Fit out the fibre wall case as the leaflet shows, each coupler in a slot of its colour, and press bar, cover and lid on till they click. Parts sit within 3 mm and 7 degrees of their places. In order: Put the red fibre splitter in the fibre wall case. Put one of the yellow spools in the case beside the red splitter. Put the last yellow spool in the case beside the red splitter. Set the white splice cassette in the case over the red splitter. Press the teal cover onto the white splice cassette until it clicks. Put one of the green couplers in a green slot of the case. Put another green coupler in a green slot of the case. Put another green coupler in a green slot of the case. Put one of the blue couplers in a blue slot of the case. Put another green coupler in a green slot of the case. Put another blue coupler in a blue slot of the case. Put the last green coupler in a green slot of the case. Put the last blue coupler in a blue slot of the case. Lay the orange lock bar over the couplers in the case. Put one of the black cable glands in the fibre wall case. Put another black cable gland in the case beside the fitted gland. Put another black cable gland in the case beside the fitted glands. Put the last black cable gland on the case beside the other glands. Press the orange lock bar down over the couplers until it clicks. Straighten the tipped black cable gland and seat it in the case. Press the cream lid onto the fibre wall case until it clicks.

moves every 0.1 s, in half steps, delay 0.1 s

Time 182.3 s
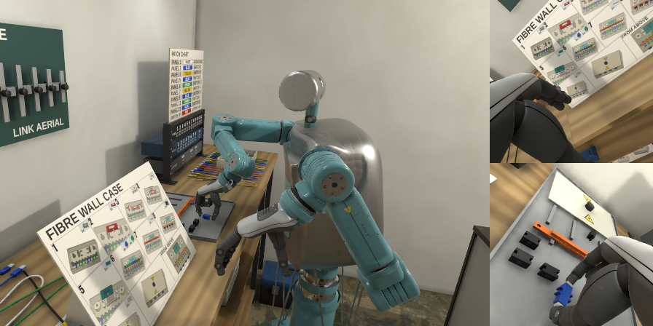C517 R478628517500600500410500543021t515522624i515572625m507544565e485561577 L512592386500600500600500497096t515512623i521394624m504394625e578599394

R485448589500494500500
R482468603
R481480610501496498500
R480490611501496498500
R480496611500494500500
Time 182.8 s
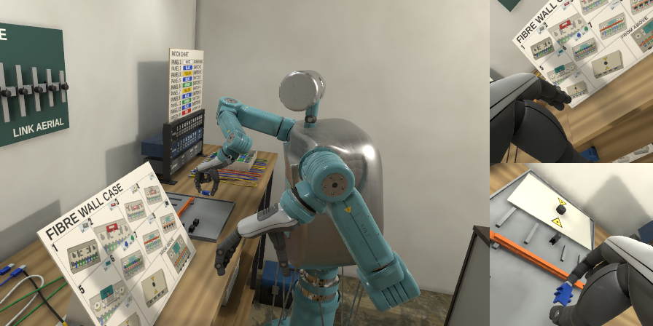C517 R474618539500600500408500540021t515522624i515572625m507545563e489555600 L512592386500600500600500497096t515512623i521394624m504394625e578599394

R482498612502496501500
R483498611502496501500
R485500612502496501500
R486500612500496500500e592514600
R493500613500496500500e603516592
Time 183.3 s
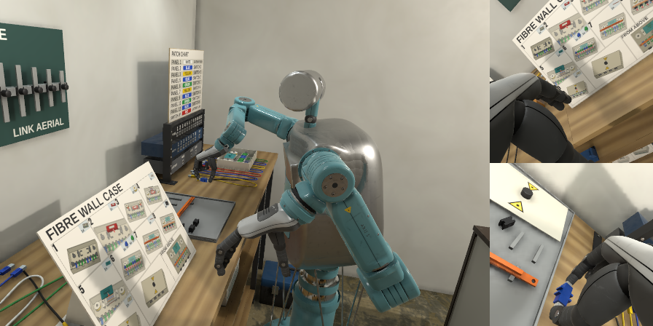C517 R469617568499600500407499536021t515522624i515572625m507545563e505557631 L512592386500600500600500497096t515512623i521394624m504394625e578599394

R498500612502496501500e609518582
R504500613502496501500
R511500614500496500500
R516500612500496500500
R523500611500496500500
